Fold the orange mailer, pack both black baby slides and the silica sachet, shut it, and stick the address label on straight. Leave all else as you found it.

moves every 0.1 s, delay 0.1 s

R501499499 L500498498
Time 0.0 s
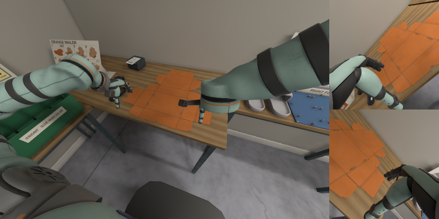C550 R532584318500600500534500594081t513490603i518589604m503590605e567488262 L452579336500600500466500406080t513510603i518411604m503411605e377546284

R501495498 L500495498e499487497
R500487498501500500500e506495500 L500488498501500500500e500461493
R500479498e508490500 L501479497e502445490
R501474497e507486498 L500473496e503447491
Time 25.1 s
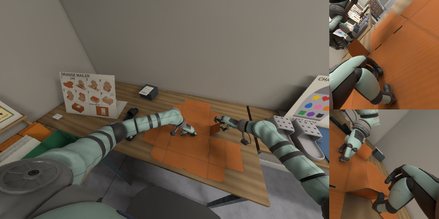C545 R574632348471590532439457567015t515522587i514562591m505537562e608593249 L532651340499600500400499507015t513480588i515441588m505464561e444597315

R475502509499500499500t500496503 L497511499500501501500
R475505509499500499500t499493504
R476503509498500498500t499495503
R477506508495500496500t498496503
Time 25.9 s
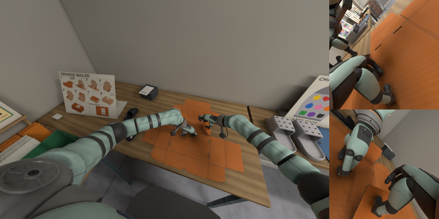C545 R555639354481596521435472571022t514515592i514562591m505537562e601590261 L532651339499600501400499508015t513480588i515441588m505464561e444597314

R489515504t500500499
R492514503499500499500t500501499
R495511502t500501499
R498505501t500501499
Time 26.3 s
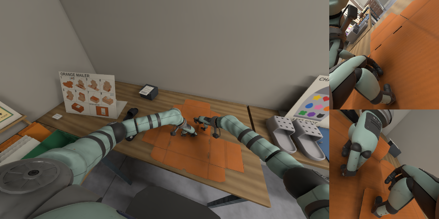C545 R551646356484597517435476572022t513515591i514562591m505537562e595591265 L532651339499600501400499508015t513480588i515441588m505464561e444597314

Rt500502499
R500500500
hold
hold
hold
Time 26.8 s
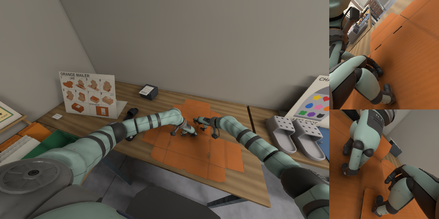C545 R550646356484597518435476572020t514517590i514562591m505537562e594592265 L532651339499600501400499508015t513480588i515441588m505464561e444597314

Rt501500500
hold
R500500500
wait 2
R505488498
R510477496e518487496
R513473495e520484495
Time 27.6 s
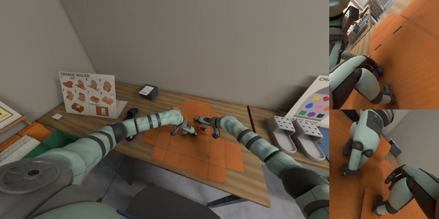C545 R552644355484597518435476572020t514517590i514562591m505537562e595591265 L532651339499600501400499508015t513480588i515441588m505464561e444597314

R516472494e520485494
R520471493
R519471491500501500500
R505479478499505499500
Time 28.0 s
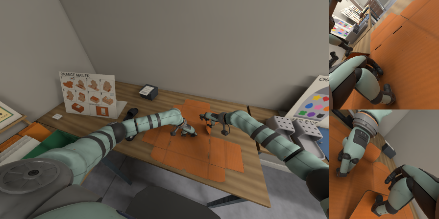C545 R559632352484597518435476572020t514517590i514562591m505537562e605584262 L532651339499600501400499508015t513480588i515441588m505464561e444597314

R489490464497510499500
R478499456496513500500e517502476
R473503453496514500500e507518475
R473503454497515499500
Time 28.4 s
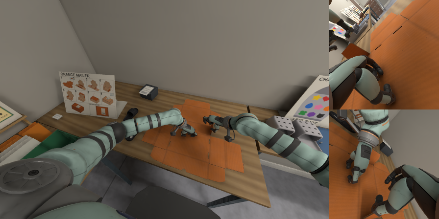C545 R556627338488598517445479581020t514517590i514562591m505537562e615580252 L532651339499600501400499508015t513480588i515441588m505464561e444597314

R474503455497515498500
R473504454497515499500t499500500
R473504454497515499500
R474506455496515498500
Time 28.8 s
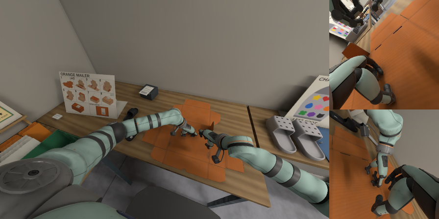C545 R545629317493599515465483592020t514517590i514562591m505537562e613593242 L532651340499600501400499508015t513480588i515441588m505464561e444597314

R476509456497515498500
R480518462498512499500
R485528468498508499500
R489533473498506499500e487518475
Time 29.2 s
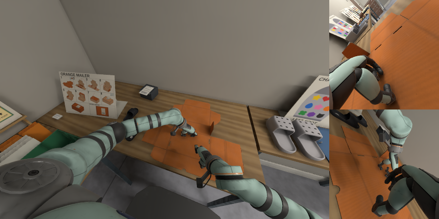C545 R535633298498599513486487598020t513517590i514562591m505537562e603608233 L532651340499600501400499508015t513480588i515441588m505464561e445597314

R492533477499505500500e491512478
R495521487
R498507496
hold
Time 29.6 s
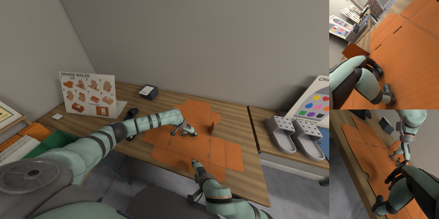C545 R531646289499599512493488599020t513517590i514562591m505537562e599613224 L532651340499600501400499508015t513480588i514441588m505464561e444597314

hold
R500503501
R500508502498499499500
R500509502497499500500
